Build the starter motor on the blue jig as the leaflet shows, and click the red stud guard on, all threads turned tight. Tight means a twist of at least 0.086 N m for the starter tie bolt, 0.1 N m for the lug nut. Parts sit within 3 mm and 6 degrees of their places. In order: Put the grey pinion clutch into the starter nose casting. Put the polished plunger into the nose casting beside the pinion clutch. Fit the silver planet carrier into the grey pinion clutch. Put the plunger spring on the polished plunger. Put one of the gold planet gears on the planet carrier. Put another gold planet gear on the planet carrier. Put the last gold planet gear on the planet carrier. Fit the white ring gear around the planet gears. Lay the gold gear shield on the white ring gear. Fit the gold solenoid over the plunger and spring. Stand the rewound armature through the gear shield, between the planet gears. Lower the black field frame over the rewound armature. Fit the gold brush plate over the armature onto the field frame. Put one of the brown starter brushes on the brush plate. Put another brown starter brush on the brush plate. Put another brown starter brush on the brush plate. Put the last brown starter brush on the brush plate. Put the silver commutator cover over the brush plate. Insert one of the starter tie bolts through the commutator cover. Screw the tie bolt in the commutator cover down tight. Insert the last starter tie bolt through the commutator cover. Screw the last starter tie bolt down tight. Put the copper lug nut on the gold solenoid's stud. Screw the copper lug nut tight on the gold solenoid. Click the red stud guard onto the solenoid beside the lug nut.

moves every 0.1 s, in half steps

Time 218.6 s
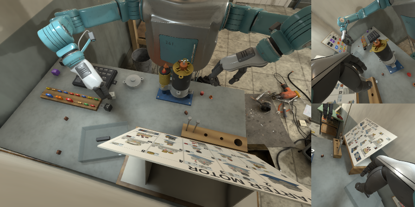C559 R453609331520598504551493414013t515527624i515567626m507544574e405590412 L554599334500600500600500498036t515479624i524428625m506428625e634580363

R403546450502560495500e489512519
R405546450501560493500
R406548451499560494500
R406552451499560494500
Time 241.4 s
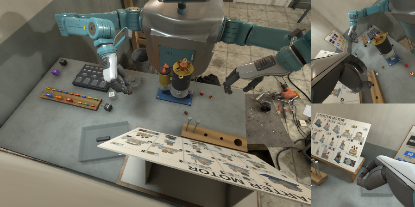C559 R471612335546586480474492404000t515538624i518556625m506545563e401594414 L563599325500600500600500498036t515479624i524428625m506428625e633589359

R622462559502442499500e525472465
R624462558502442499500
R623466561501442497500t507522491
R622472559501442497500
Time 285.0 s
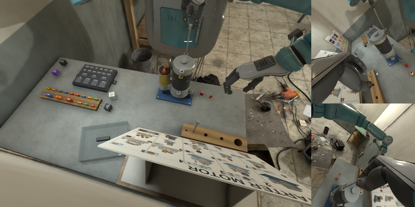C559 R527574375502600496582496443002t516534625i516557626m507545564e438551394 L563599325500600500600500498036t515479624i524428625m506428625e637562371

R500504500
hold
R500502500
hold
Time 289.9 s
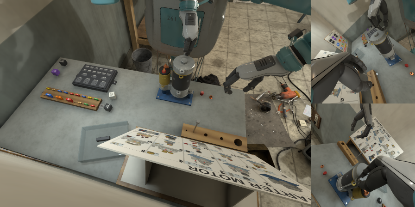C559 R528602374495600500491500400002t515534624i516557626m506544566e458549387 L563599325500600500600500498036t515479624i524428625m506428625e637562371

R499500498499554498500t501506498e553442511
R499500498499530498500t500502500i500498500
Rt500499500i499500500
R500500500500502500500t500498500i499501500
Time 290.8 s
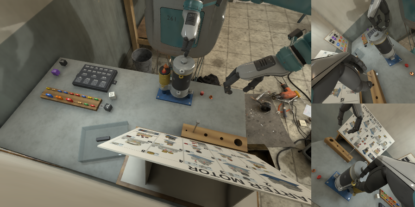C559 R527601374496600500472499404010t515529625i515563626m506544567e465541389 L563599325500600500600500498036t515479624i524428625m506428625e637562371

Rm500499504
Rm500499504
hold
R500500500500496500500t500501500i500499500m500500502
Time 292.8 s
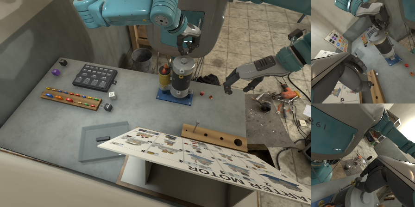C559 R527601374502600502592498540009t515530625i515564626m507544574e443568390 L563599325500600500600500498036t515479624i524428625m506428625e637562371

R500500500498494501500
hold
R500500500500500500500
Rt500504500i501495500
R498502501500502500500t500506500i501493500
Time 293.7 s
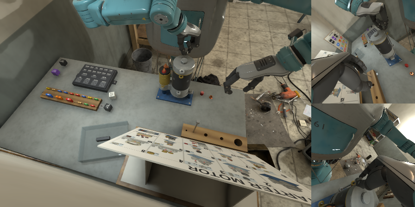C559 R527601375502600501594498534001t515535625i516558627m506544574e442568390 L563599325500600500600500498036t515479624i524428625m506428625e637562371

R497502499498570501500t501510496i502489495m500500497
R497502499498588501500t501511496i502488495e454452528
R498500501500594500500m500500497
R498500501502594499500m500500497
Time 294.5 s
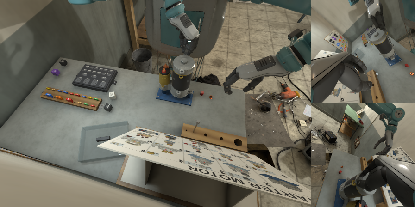C559 R527602375501600500566499425000t514536624i516558626m507544568e437551395 L563599325500600500600500498036t515479624i524428625m506428625e637562371

R501500502498612501500
R500500500498608501500m500500497
R500500500498600501500e605470481
R501498502498582501500t502508498i501492498e588468492
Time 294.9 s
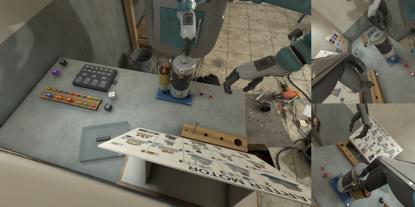C559 R527602375500600499496499400000t514535624i517557625m507544565e456544389 L563599325500600500600500498036t515479624i524428625m506428625e637562371

R501498502498530501500t501503499i500498499m500500501
R500500500500474500500t500499500i500501500
R500500500502428499500i500501500
R500500500500404500500t500498500i500502500e403520520
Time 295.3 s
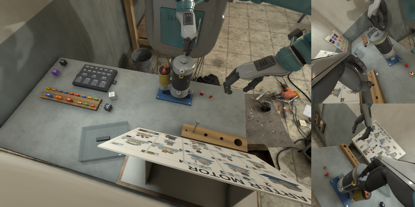C559 R527602375500600499512499401003t514534624i516559626m507544565e454544390 L563599325500600500600500498036t515479624i524428625m506428625e637562371

R498500501500396500500t500498500i500502500
R498500501500394500500t500496500i500504500
R498500501500396500500t500498500
R499500498500400500500m500500501
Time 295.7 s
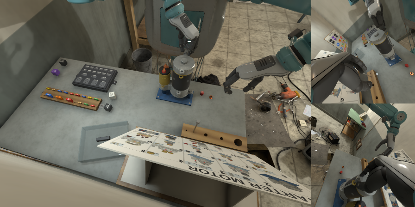C559 R527602375501600499576499435008t514530624i516563626m507544565e436551395 L563599325500600500600500498036t515479624i524428625m506428625e637562371

R499500498502404499500i499501500m500499503
R501500497499406498500t501500500m500498504
R501500497499404498500m500498504e512572483
R499500498500398500500t501499500m500499503
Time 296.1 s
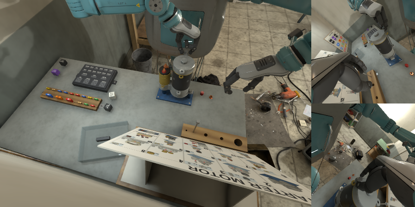C559 R527602375502600500600498497007t515530624i515564626m507542570e434561395 L563599325500600500600500498036t515479624i524428625m506428625e637562371

R500500500500404500500t501501500i500499499m500500502
R501500502500420500500t500501500m500500502
R501500502500448500500i500499500
R500500500500476500500m500501502
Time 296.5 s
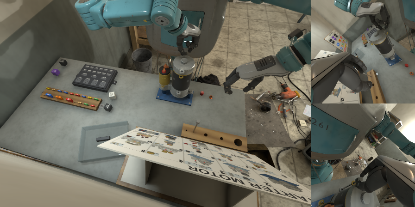C559 R527601375502600501590498544006t515531624i516563625m507542572e443569390 L563599325500600500600500498036t515479624i524428625m506428625e637562371

hold
R500500500498498501500
Rm499501501
hold
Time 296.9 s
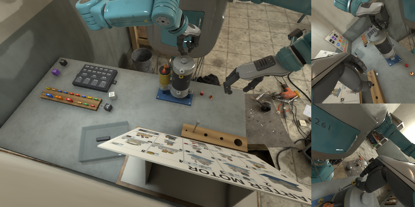C559 R527601375502600501589498546006t515531624i516563626m506543573e444569389 L563599325500600500600500498036t515479624i524428625m506428625e637562371

Rt500502500i500496500
R500500500500502500500t500504500i500494500
R500502500500506500500t500504500i500494500
R500502500500512500500t500504500i500499499
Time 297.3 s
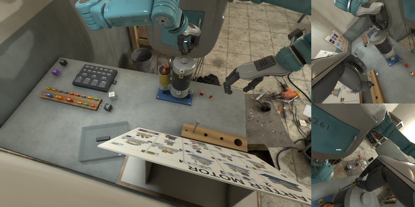C559 R527601375502600501590498544002t515534624i516559626m506543574e443569389 L563599325500600500600500498036t515479624i524428625m506428625e637562371

R498500501500520500500t500502500
R497500499500544500500t500503499i501493498
R500500500500570500500t501506498i502489498m500500497e454472523
R500500500500588500500t501509497i502486496
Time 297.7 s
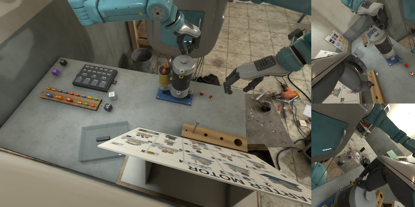C559 R527602375501600500600499507001t515535624i516558626m506543572e438567392 L563599325500600500600500498036t515479624i524428625m506428625e637562371

R498500501500594500500m500500497
R498500501500596500500t502509497m500500497
R498500501500596500500m500500497e498460505
R498500501500598500500m500500497
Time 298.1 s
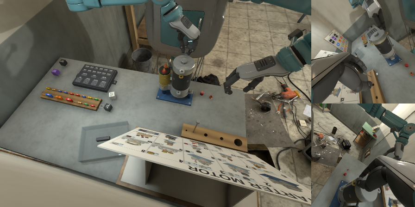C559 R527602375501600500587499450000t515535624i516557626m506544569e433557395 L563599325500600500600500498036t515479624i524428625m506428625e637562371

R498500501500602500500m500500497
R498500501498608501500
R501500502498612501500m500500497
R501500502498610501500
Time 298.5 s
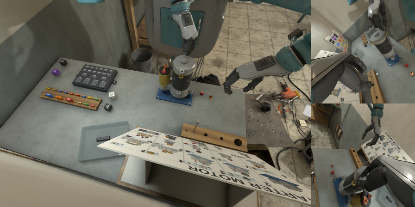C559 R527602375501600499520499402000t515535624i516557626m506544566e446549391 L563599325500600500600500498036t515479624i524428625m506428625e637562371

R501500502498600501500i502489496m500500497e602456484
R501500502499578503500t501507498i501492498e589438502
R501500502499524503500t500502499i500498499m500500501
R499500503501468502500t500499500i500501500e474486511
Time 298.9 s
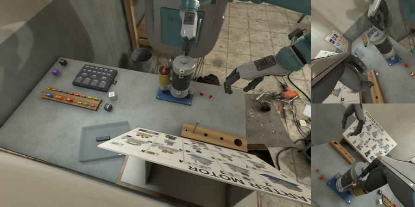C559 R527602375500600498480498402001t514535624i516558626m506544564e461540390 L563599325500600500600500498036t515479624i524428625m506428625e637562371

R498500501502426499500i500501500
R498500501500404500500t501498500i500501500
R500500500500396500500t501497500i500502500e400534524
R500500500500394500500t500496500i499504499
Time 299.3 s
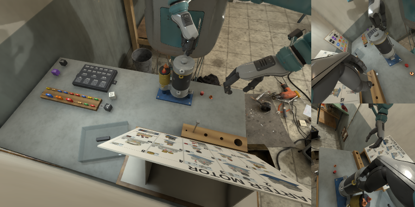C559 R527602375500600499541499409005t515533624i516561626m506544566e444545393 L563599325500600500600500498036t515479624i524428625m506428625e637562371

R500500500500400500500t500498500
R499500498499404498500
R499500498500406500500i500502500m500499503
R499500498500408500500i500501500m500499505
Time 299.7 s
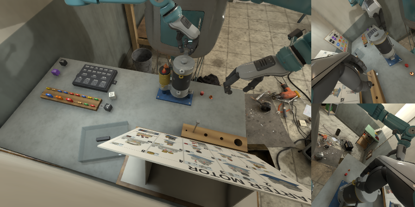C559 R527602375501600499590499456008t515531624i515564625m506544566e433553397 L563599325500600500600500498036t515479624i524428625m506428625e637562371

R501500497500404500500t500499500m500500505e512574480
R499502498500398500500m500500505
R500500500502404499500t500501500i500499500m500501504
R501498502499420498500t501505499i501495499m500500501
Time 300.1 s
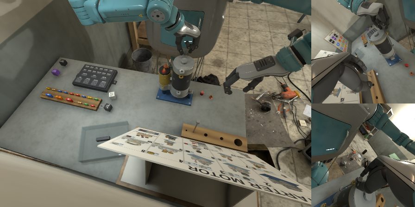C559 R527602374501600501597498522009t515530624i515564625m506543573e438566392 L563599325500600500600500498036t515479624i524428625m506428625e637562371

R501500502499446498500t500500501i500499500m500500502
R500500500500474500500t500503499i500496499m500500501
Rt499498501i499501501
R500500500t500502500i500498500
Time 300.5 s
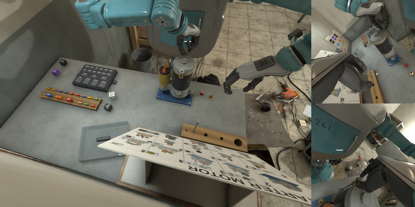C559 R527601375502600502589498545005t515532624i515562625m506543574e443568389 L563599325500600500600500498036t515479624i524428625m506428625e637562371

Rt500498501i500502501
Rt500502500i500498500
R500500500498502501500t500504500i500495500
R500500500498504501500t500505500
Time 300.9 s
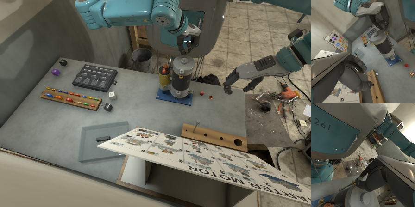C559 R527601375501600501589498545002t515534624i516560626m506543574e443568389 L563599325500600500600500498036t515479624i524428625m506428625e637562371

R500502500500510500500t500504500
R499502498500522500500t500501499
R499502498500546500500t500505498i501493498m500500499
R500500500500570500500t501509497i502489496m500500497e454470523
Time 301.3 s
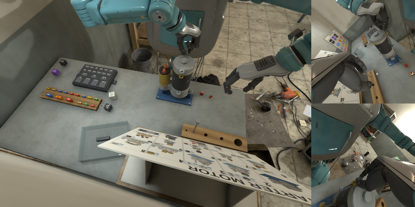C559 R527602375501600500597499523001t515535624i516558626m506543574e440567391 L563599325500600500600500498036t515479624i524428625m506428625e637562371

R498500501500586500500t501510497i502489496
R498500501500594500500m500500497
R498500501500596500500m500500497
R498500501499594498500t502509497m500500497e502456508
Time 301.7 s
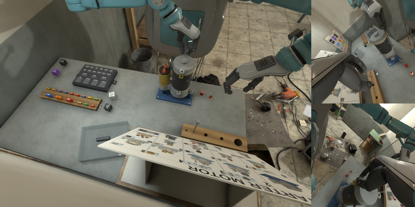C559 R527602375501600500591499458000t515536624i516558626m506544570e433557396 L563599325500600500600500498036t515479624i524428625m506428625e637562371

R498500501499594498500m500500497
R500500500500600500500
R500500500500608500500m500500497
R500500500498610501500
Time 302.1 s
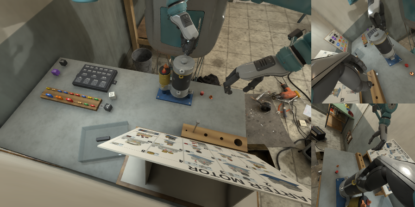C559 R527602375501600499549499413000t515536624i516558625m506544567e441549393 L563599325500600500600500498036t515479624i524428625m506428625e637562371

R500500500498610501500m500500497
R501500502500602500500e602468480
R501500502500582500500t501507498i501492498e586466492
R500500500498528501500t500502499i500497499m500500501
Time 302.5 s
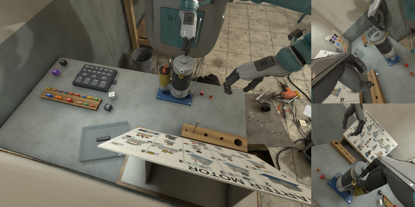C559 R527602375500600499482499402000t515536624i516558625m507544564e460543389 L563599325500600500600500498036t515479624i524428625m506428625e637562371

R500500500498472501500t500499500i500501500
R498500501500428500500i500501500
R498500501502406499500t500499500i500502500e404524519
R500500500502396499500t500498500i500502500
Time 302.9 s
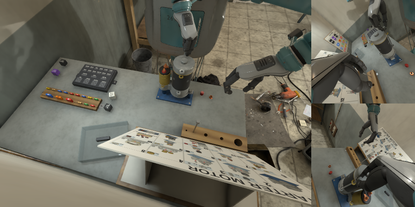C559 R527602375500600499530499405003t515534624i516561626m507544565e449545391 L563599325500600500600500498036t515479624i524428625m506428625e637562371

R500500500500394500500t500496500i500503500
R499500498500396500500t500497500
R499500498499400498500t500499500
R499500498499404498500t500499500m500500502
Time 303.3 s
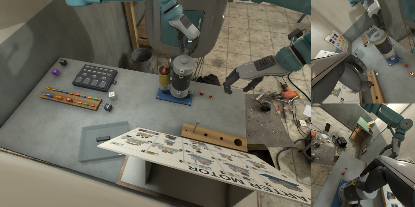C559 R527602375501600499586499449007t515531624i516563626m507544566e434553396 L563599325500600500600500498036t515479624i524428625m506428625e637562371

R499500498500406500500
R501498497500404500500m500498504e513568482
R500500500500398500500m500498504
R500502500500404500500t500500501i499499500m500500507
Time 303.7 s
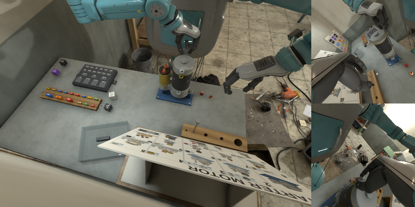C559 R527602375501600501599498515007t515530624i516563626m507542570e436565393 L563599325500600500600500498036t515479624i524428625m506428625e637562371

R500500500499420498500m500502504
R501500502500446500500t500501500m500502503
R500500500500474500500
R500500500
